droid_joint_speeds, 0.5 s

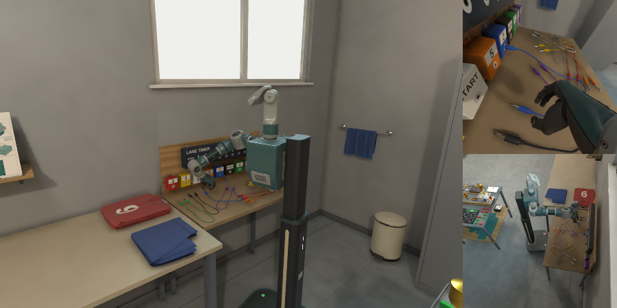R joints 89 11 -118 74 -98 98 15, 575 -98 858, 34 -14 -93, -54 -84 -7, 28, tips 15 25 124, 24 68 125, 6 69 125, -10 40 66, -21 39 60. Torso joints 706. Base. Camera -601 1145 1556, 59 -76 -26, -79 -61 0

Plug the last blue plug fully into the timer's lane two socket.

[-0.04, 0.00, -0.03, -0.09, -0.05, -0.05, -0.08, 0.71, 0.000, 0.000, 0.000, 0.000, 0.000, 0.000, 0.000, 0.000, 0.000, 0.000, 0.000, 0.000, 0.000, 0.000, 0.000, 0.000, 0.000, 0.000, 0.000]
